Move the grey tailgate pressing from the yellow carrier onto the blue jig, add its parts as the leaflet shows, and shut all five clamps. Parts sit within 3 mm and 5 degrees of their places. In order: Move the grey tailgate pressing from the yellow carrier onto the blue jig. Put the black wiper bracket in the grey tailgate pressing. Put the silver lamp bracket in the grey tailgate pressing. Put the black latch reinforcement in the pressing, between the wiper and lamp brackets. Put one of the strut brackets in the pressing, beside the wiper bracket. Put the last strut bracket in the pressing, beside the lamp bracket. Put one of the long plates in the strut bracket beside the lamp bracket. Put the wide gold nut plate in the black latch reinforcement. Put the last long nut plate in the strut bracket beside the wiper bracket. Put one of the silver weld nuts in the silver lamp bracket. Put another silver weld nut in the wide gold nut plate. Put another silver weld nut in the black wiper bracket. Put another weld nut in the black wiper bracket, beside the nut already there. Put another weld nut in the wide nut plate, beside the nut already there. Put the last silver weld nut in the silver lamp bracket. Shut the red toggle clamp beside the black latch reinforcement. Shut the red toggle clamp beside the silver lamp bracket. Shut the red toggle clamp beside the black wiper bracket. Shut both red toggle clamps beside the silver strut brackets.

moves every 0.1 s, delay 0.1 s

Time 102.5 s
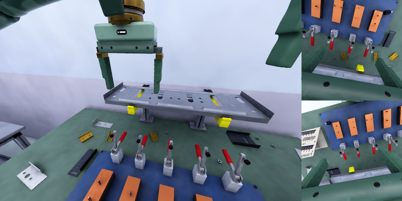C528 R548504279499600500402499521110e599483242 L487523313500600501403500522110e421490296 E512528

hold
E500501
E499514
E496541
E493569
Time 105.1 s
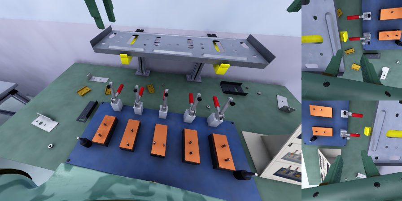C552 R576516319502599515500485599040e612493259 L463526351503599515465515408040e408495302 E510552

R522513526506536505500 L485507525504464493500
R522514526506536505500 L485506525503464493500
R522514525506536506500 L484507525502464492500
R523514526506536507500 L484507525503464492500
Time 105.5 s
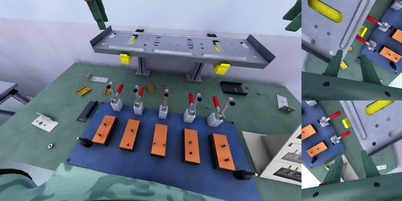C552 R586522330503598521553481582040e615501263 L457530362504598521521519404040e406500304 E510552

R523514527506536508500 L484507526503464491500
R524514527506536508500 L484508527503465490500
R525515529506536508500 L483508529502465490500
R525516530507536509500 L482508530502465490500
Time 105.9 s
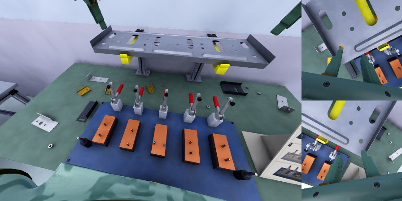C552 R595528341504597526587484546040e615507267 L450533373506596526565516426040e405504306 E510552

R527517533507536510500 L481509532502465489500
R529518534507534510500 L480509532502466489500
R525516529506527508500 L482508530502472491500
R519511522504518505500 L486507524502480493500
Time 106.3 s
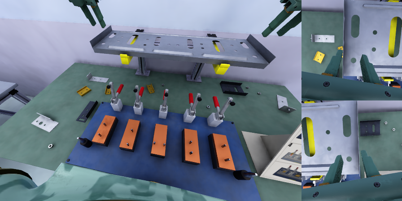C552 R607536355505595532600497494040e614514273 L441537387506595531595504468040e407509309 E510552

R510505511502509502500 L492503513502489496500
R502500503 L497500503
R500498499501500500500
R499499499
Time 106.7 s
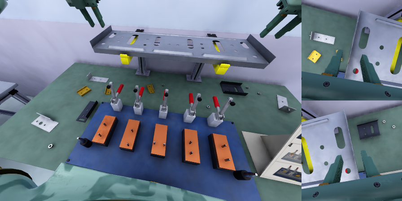C552 R611539360506594533598500482040e612516276 L438538392507594534598499482040e409511311 E510552

hold
hold
hold
R500498499
R500498499 L500498499
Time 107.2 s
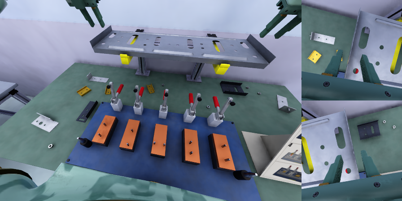C552 R611539360506594533598500482040e612516276 L438538392506594534598500482040e409511311 E510552

hold
hold
hold
R502508501 L500508501
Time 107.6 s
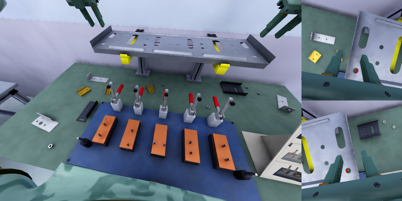C552 R611538360506594533598500482040e612516276 L438538392506594534598500482040e409511311 E510552

R503518502 L499518503500501501500
R503522504 L499522505
R502520506 L500519506
R501516505501500500500 L501515504
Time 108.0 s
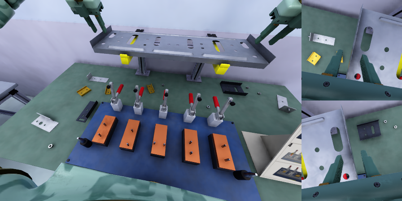C552 R612546361506594533598500482040e613520276 L438545394506594533598501481040e408514312 E510552

R500511503 L501510502
R500505501 L500505501
R500501500
hold
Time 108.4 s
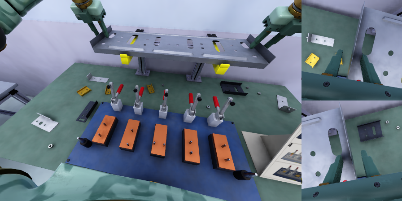C552 R613550363506594534598500482040e613523277 L439549395506594534598501481040e408517313 E510552

hold
R500499499500500500460 L500499499500500500460
hold
hold
hold
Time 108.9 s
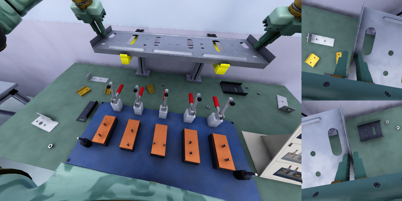C552 R612550363506594534598501482002e613523277 L439549395506594533598500481005e408517313 E510552

hold
hold
R501498499 L499497500
R501494499 L499494500
R501489499 L499488500
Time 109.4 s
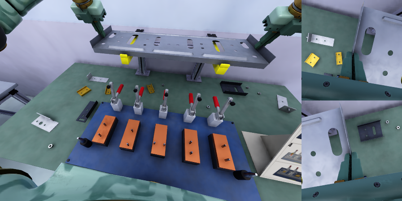C552 R612550363506594534598501482002e613523277 L439549395506594533598501481003e408517313 E510552

R500481498 L499481498
R500478497 L499478497
R500479497 L499479497
R500483498 L499485498
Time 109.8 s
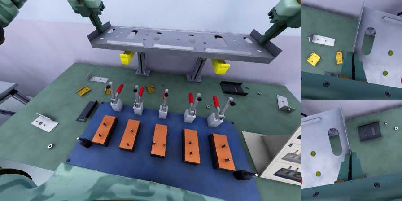C552 R612543363506594534598501482002e611519277 L439543395506594533598501481003e411513313 E510552

R501489498 L499489498
hold
L499495498
hold
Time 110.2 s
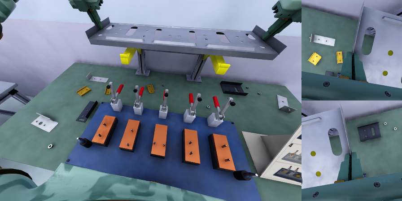C552 R612542363506594534598501482002e610517277 L439541395505594533598501481003e412512312 E510552

hold
B496500500
R500496497 B485500500
B470500499
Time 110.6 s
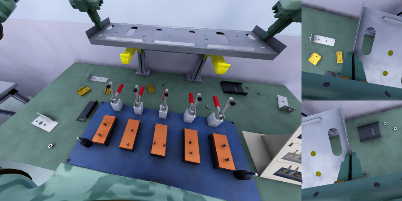C552 R612542363506594533598501482002e610517277 L439541395505594533598501481003e412512312 E510552

B457500498
B450501498
B448501498
B451501498
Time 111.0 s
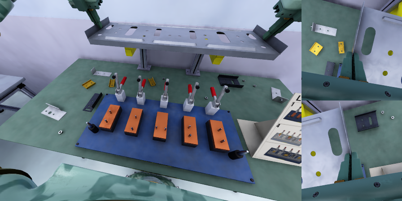C552 R612541362506594534598501482002e611517280 L439540394506594534598501481003e411512315 E510552

B460501499
B474501499
hold
hold
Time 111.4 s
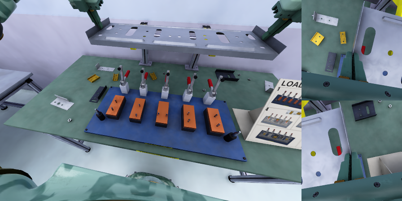C552 R612541363506594534598501482002e610517279 L439541395506594533598501481003e412512313 E510552

hold
hold
hold
hold
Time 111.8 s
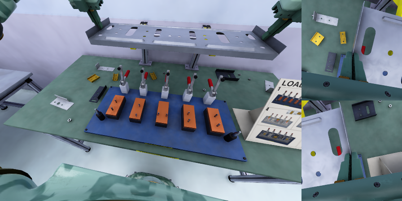C552 R612542363506594534598501482002e610517277 L439541395506594533598501481003e412512312 E510552

hold
R500497497 L499497497500500500500
R498496489 L498496489
R496496478 L495495478
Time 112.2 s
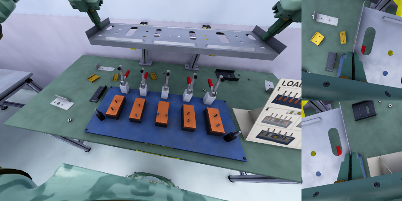C552 R612542362506594533598500482002e610517277 L439541394505594533598501481003e411512312 E510552

R493496464 L492495463
R492497452 L490496451
R491498447 L489497446
R491499446 L489498446
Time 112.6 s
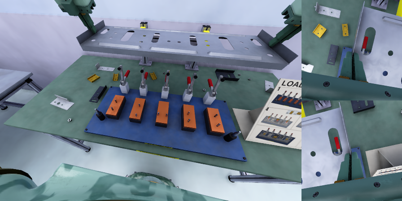C552 R609542346506594534598500482002e621520266 L436541378505594534598501482003e397513305 E510552

R492501448 L489501447
R492503448 L489503447
R492508449 L488507448499500500500
R493513451 L489513450
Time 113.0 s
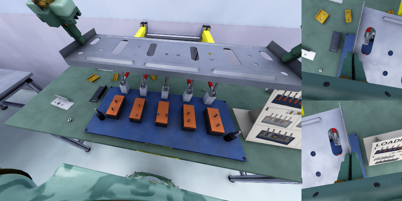C552 R605544324506594534598500482002e630523250 L432543356505594534598501482003e382517293 E510552

R494523457 L490524457
R496533465499500500500 L491533465
R499542477 L493541476
R501546486 L495546485499500500500
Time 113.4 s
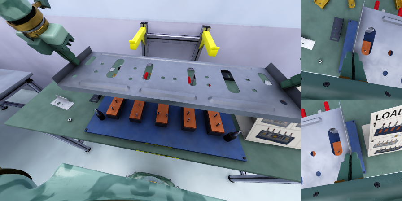C552 R601559307505594534598501482002e636532233 L429558338506594534598501482003e370527279 E510552

R502548493 L496549493
R503549497 L496549497
R503549500 L496549499
R504547501 L497547500
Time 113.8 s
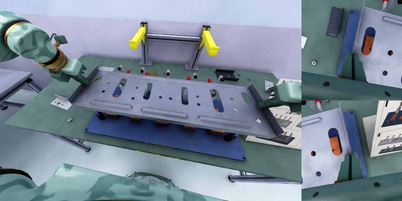C552 R600582306505594534598501483002e636538228 L428581337506594534598500482003e368534276 E510552

R504536500 L497536501
R504522499 L497522500
R504508498500500499500 L497509499
hold
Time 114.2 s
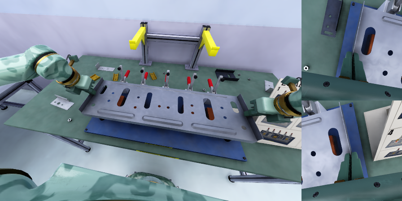C552 R601594307505594533599501483002e636540228 L429593337506594533598500482003e368537276 E510552

hold
hold
R503502496 L496503497
R503507493 L496508495
R503509494500501499500 L496509496
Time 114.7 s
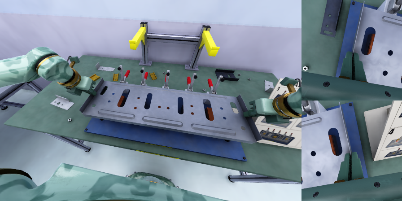C552 R601595306505594534599501483002e636540227 L429594337506594533598500482003e368537276 E510552

R503508497 L496509498
R504509499 L496509499
R504509498 L496509499
R504508498 L497508499
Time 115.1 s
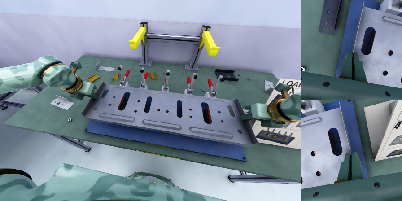C552 R600600305505594534598501483002e636541227 L428599336506594533598500482003e368538275 E510552

R504508498 L497508500
R504508499 L496508500e500499500
R504508498 L496508499e500498500
R504508498 L496507499
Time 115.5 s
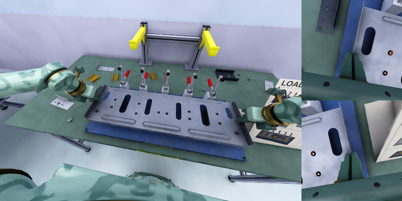C552 R600605305505594533598501483002e636543227 L428605336506594533598500482003e368539276 E510552

R504507499 L497507499
R504506499 L497507500
R504505498 L496506500
R504504499 L496503499
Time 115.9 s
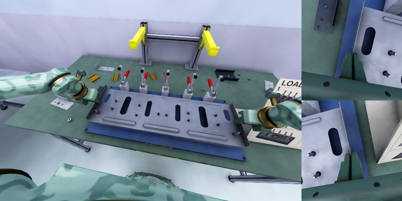C552 R600609305505594534598501483002e636544228 L429608336506594533598500482003e368539277 E510552

R504502499500500499500 L496502499
hold
R504503499
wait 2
R504505499500501499521 L497504500500500501521
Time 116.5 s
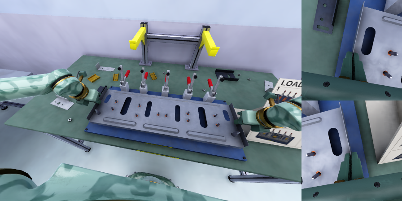C552 R600609306505594534599501483002e636544229 L429609336506594533598500482003e369539278 E510552

hold
hold
hold
R499496498 L499496497
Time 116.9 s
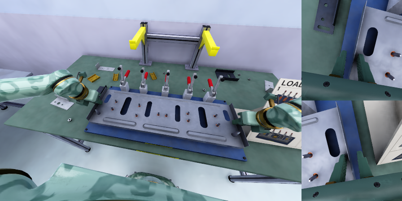C552 R601611305506594534598500482024e636544228 L428610336506594533598501482024e369540277 E510552

R499489496 L499490496
R499481492 L499481493
R499473489 L498473490
R498476491 L497472497
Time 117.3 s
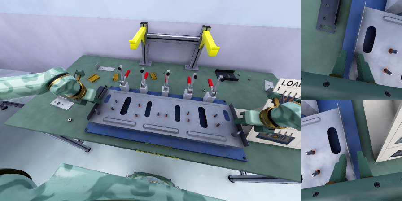C552 R601606304506594534598500482023e636543226 L427606335506594533598501482024e367539275 E510552

R499489496 L495476513498500500500
R500498500 L493488530496500500504
L492504541495501501500
L492514546494501501500
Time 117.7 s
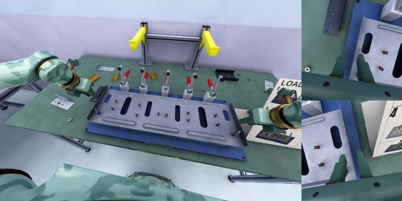C552 R601600301506594534598500482023e637541224 L425597342505595530598500481028e370537280 E510552

L492519546494501501500
L492523545495501501500e524501535
L492527544496500501500
R500500499 L492525538497500501500
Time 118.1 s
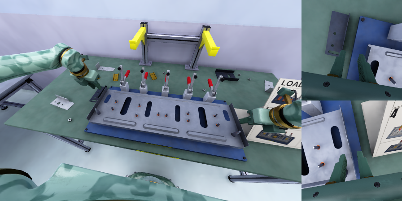C552 R601600302506594534598500482023e637541224 L421607363505598520598500480028e380538295 E510552

L494522529498500501500
L496514518499500501500
L498506507
hold
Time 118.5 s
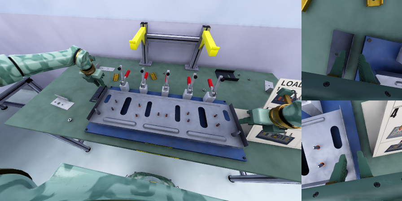C552 R601600301506594534598500482023e637541224 L418615374503599516598500480028e387541302 E510552

L500500500
L500500500
hold
hold
R500500500 L499500499
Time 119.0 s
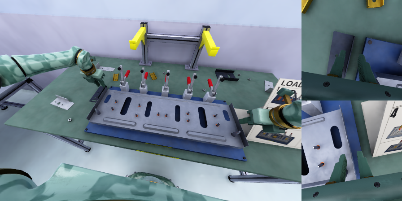C552 R601600301506594534598500482023e637541224 L418615374503599517598500480028e387541302 E510552

hold
hold
hold
L500509502
L499519503500501500500
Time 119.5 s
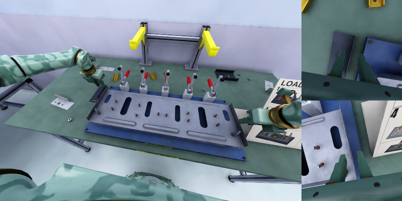C552 R601600302506594534598500482023e637541224 L418615374503599517598500480028e387541302 E510552

L500522504
L500519503
L500514502
L500508501
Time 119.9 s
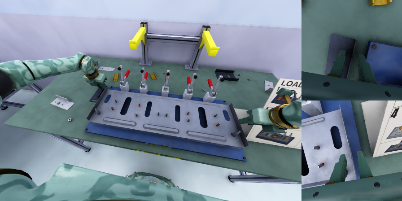C552 R601600302506594534598500482023e637541224 L418624375503599516598500479028e390545304 E510552

L500504500
hold
hold
hold
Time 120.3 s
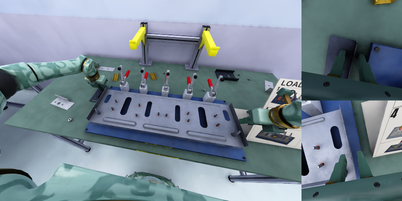C552 R601600302506594534598500482023e637541224 L418626376503599517598500479028e390547305 E510552

L500499500501500500472
hold
hold
hold
hold
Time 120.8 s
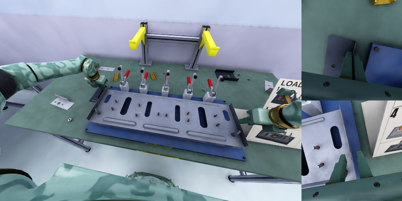C552 R601600302506594534598500482023e637541224 L418626376503598517598501479002e390547304 E510552

hold
L500496499
L500492498
L499487498
L500481496
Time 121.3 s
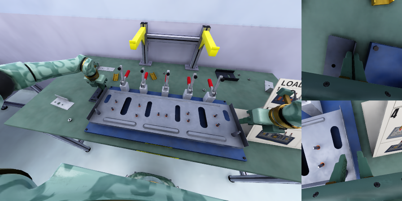C552 R601600302506594534598500482023e637541224 L418624375503598518598500479002e390546304 E510552

L506471490499500498500
L513461484499500497500
L519457479499500497500
L525457476498501496500
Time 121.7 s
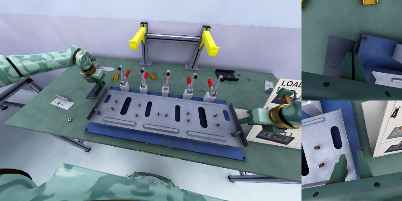C552 R601600302506594534598500482023e637541224 L422611370506598517598498479002e385541300 E510552

L529458474498501496500
L531460473499500496500
L533463472499500497500
L536465472499500497500e502485501
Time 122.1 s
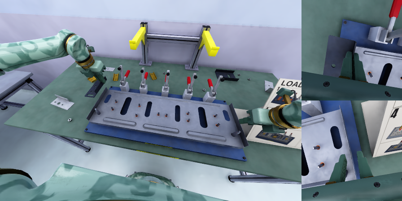C552 R601600302506594534598500482023e637541224 L435593359512598516597492479002e381535296 E510552

L539468472498500497500e505485504
L541471472498500497500e509488508
L543474472e512489511
R500500499 L545478472499501498500e516489514
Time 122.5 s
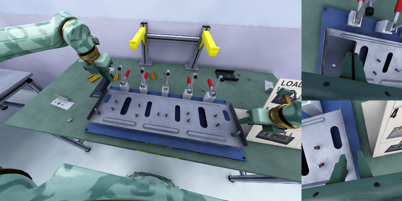C552 R601600302506594534598500482023e637541224 L452580347516598515597487480002e383529298 E510552

L547482474
L549487475
L551492476
L552496478500499500500
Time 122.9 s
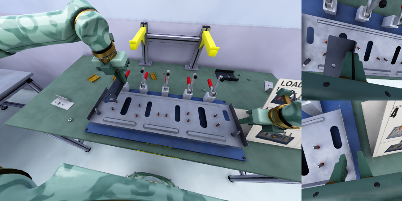C552 R601601302506594534598500482023e637541224 L473574336517597515597486479002e393525306 E510552

L552501480
L552506482500500500500
L552510485500500501500
L553513487500500502500
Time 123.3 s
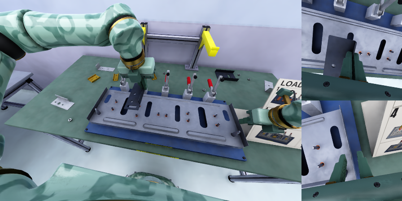C552 R601601302506594534598500482023e637541224 L495575329516597515597487480002e412523316 E510552

L553515489500500502500
L552517491500500502500
L551520493501499502500
L550521495501499502500
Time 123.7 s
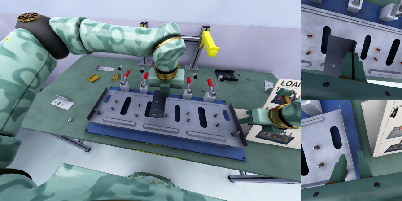C552 R601601302506594534598500482023e637541224 L518583325512598515598491480002e437525321 E510552

L550522497501500503500
L550522499501500503500
L550522500501499503500
L548521501501499503500
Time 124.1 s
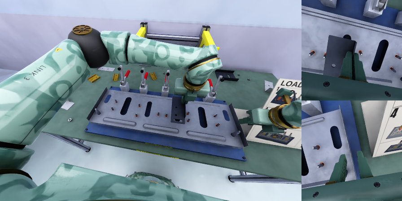C552 R601601302506594534598500482023e636541224 L540593324507598516598496481002e461530319 E510552

L540518501501500502500
L530512501501500501500
L516506501
hold
